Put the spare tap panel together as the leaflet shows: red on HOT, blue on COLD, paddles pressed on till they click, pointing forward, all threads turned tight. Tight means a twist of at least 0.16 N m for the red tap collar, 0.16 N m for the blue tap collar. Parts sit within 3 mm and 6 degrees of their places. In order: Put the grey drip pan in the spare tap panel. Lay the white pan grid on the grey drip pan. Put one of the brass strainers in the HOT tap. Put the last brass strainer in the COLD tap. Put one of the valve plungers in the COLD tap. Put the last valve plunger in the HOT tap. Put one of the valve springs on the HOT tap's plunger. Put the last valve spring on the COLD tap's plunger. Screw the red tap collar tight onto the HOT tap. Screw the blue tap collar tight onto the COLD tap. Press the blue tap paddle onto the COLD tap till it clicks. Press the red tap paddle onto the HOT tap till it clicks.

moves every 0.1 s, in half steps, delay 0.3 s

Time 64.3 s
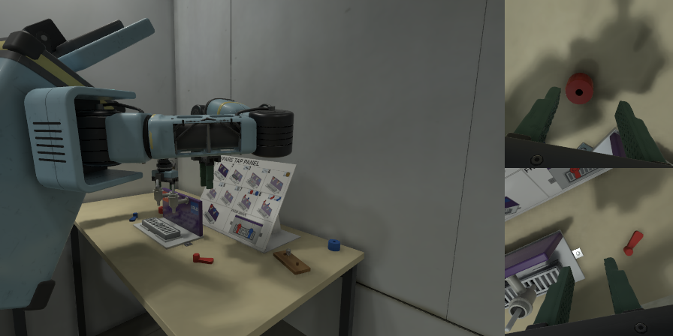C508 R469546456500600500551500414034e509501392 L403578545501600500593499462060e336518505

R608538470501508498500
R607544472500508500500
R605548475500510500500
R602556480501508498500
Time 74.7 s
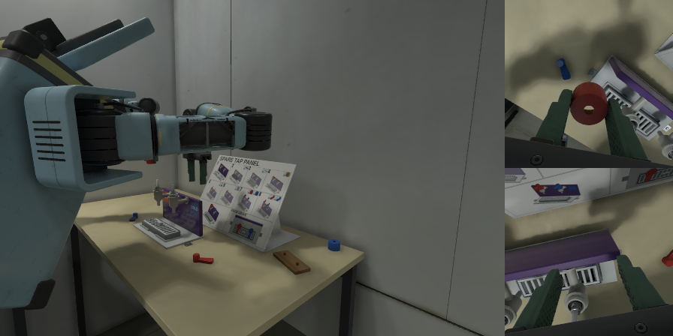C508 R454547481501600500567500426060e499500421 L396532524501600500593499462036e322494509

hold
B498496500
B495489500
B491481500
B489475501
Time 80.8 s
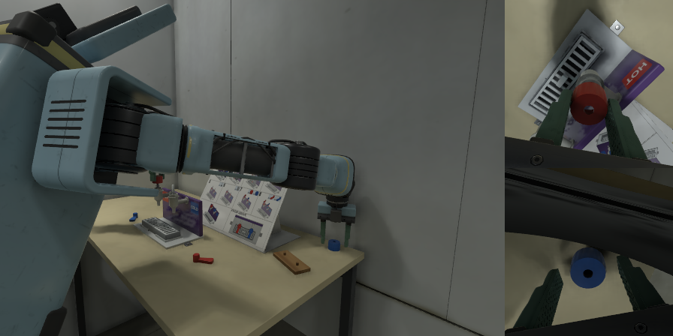C508 R569590451500600500593500464054e522519392 L412547497502600500536499593036e334500490

L501510498
R500504500
hold
hold
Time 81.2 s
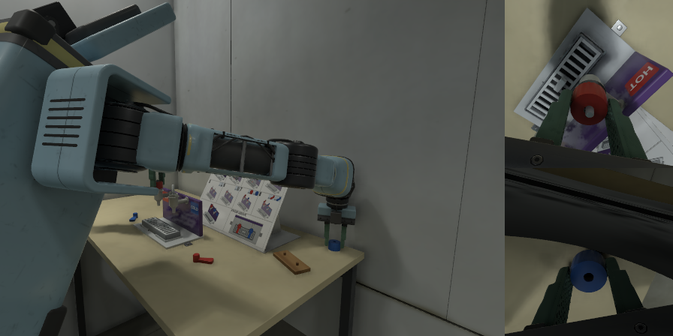C508 R569591451501600500593499464036e522519393 L412552497502600501536499593036e334503490

L500508500497548501500e500498500
L500508500497596501500
L501508498499614502500
L499504497500616500500
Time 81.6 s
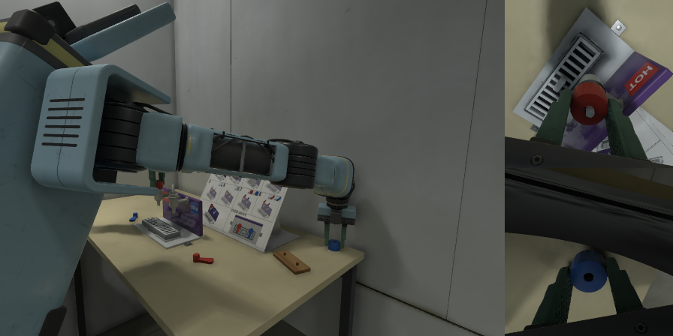C508 R569591451501600500593500464036e522519393 L412552497502600501540498592036e334503490

L499502497500618500500e496498500
L499502497500618500500
L499502497500616500500
L499502497500616500500e496500500
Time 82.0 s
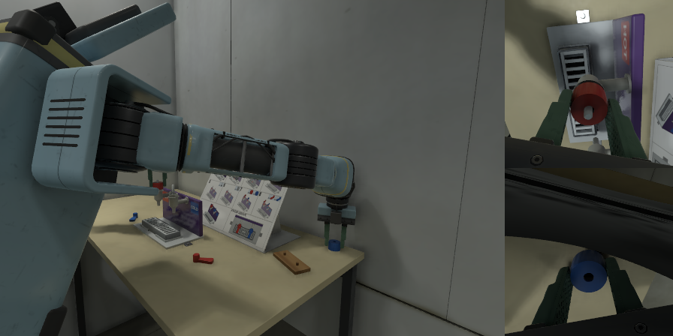C508 R569591451501600500593500464036e522519393 L412553497502600500598498520036e334503490

L499502497500616500500
L499502497500616500500
L499502497500618500500e496500500
L499502497502618501500
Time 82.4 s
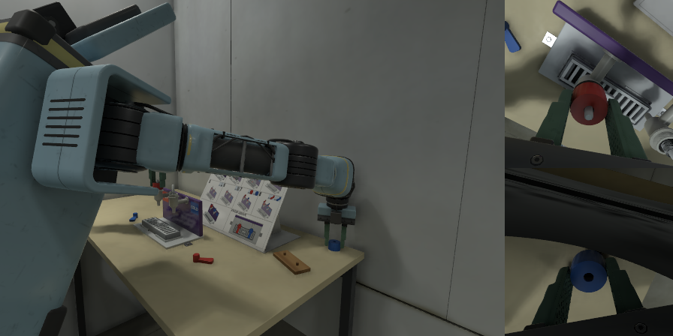C508 R569591451501600500593499464036e522519393 L412553497502600500585498447036e334503490

L499502497502616501500
L499502497502616501500
L499502497502616501500e496498500
L499502497502616501500
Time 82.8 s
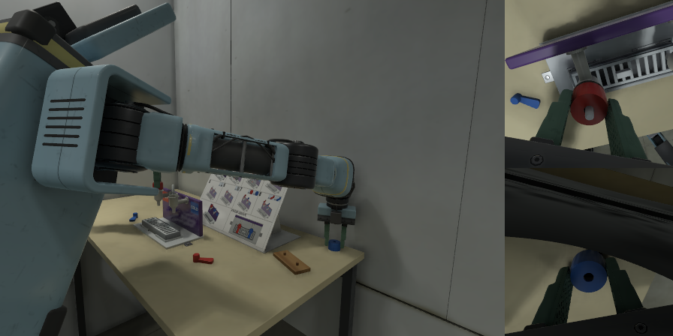C508 R569591451501600500593499464036e522519393 L412553497502600500513500401036e334503490

L499502497502618501500
L499502497502618501500e500498500
L499502497501616498500
L499502497501616498500
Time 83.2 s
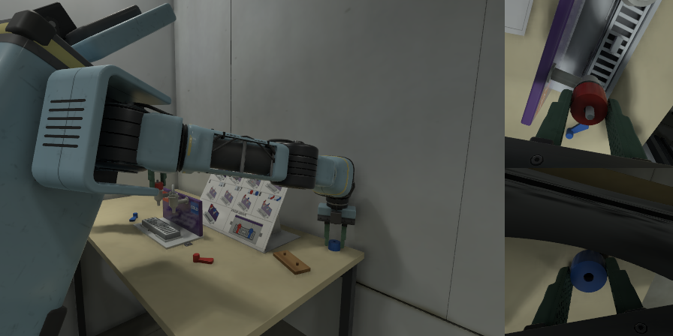C508 R569591451501600500593500464036e522519393 L412553497502600500433501426036e334503490

L499502497500616500500e500498500
L500502496500618500500
L500502496500618500500
L499502497500616500500e496500500
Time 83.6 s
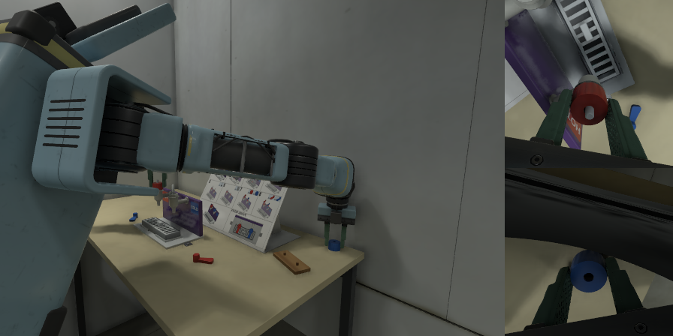C508 R569591451501600500593500464036e522519393 L412553497502600500400502504036e334504490

L500502496500616500500
L499502497500600500511
L499502497500520500500
L499500497500432500500e500496500
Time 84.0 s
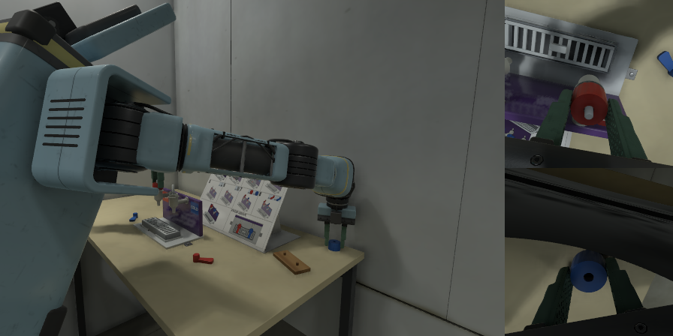C508 R569591451501600500593499464036e522519393 L412553497502600500439501579036e334504490

L500498500500392500500
L500500500500384500500
L500502500500382500500e500498500
L500498500500382500500
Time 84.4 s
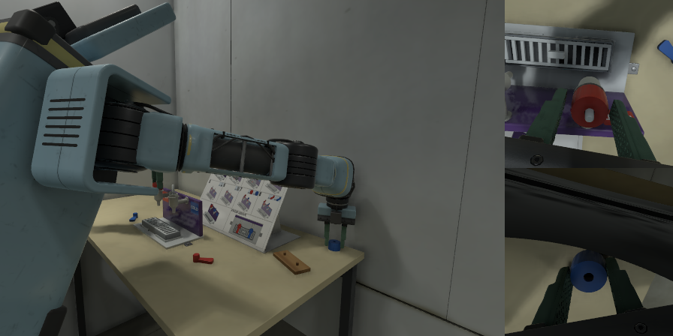C508 R569591451501600500593499464036e522519393 L412553497502600500435501576047e334504490

L500498500498384499500
L500502500498384499500e502498501
L502502501500382500500
L502498501500382500500
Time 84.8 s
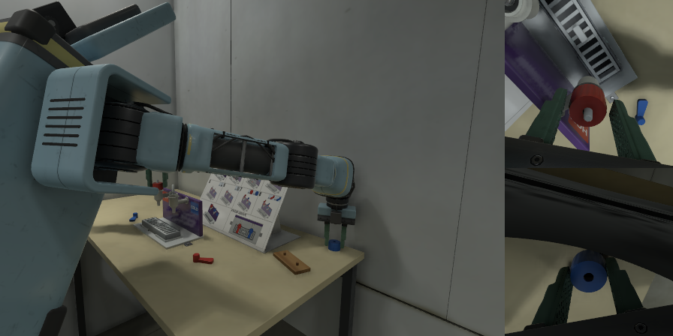C508 R569591451501600500593500464036e522519393 L412553497502600500401502486047e334504490

L500498500498384499500e500498500
L500502500498384499500
L500502500498382499500
L500500500497382501500e504498500
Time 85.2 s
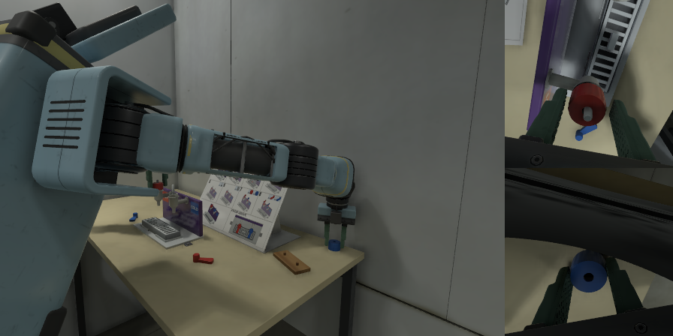C508 R569591451501600500593500464036e522519393 L412553497502600501448502414047e334503490

L500500500499384502500
L501500498500384500500
L501500498500384500500e500498500
L501500503498384499500
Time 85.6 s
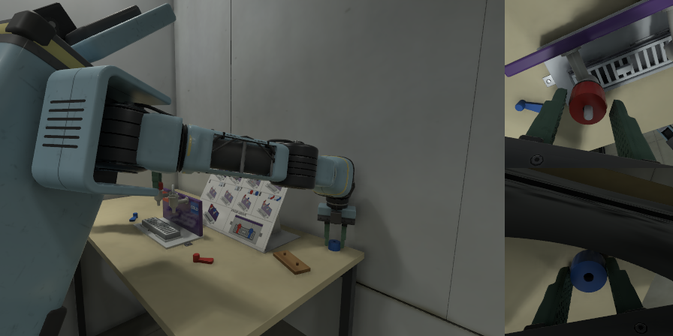C508 R569591451501600500593499464036e522519393 L412553497502600500524500403047e334504490

L502500501498382499500e500496500
L500502500500382500500
L500500500500384500500
L500500500500384500500e500498500
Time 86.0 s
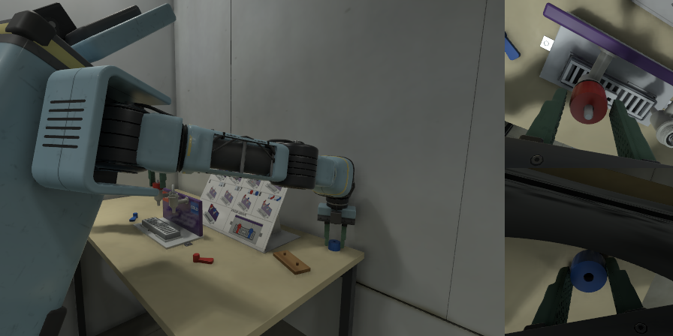C508 R569591451501600500593499464036e522519393 L412553497502600500595498467047e334503490

L500500500500382500500
L502500501498382499500
L500500500498384499500e500498500
L500500500500400500476
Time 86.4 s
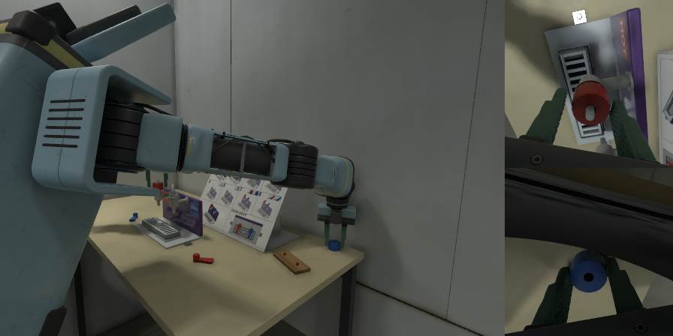C508 R569591451501600500593499464036e522519393 L412553497502600501590498543047e334503490

L500500500500482500500
L500502500500570500500
L500502496500610500500e500498500
L500502496500620500500
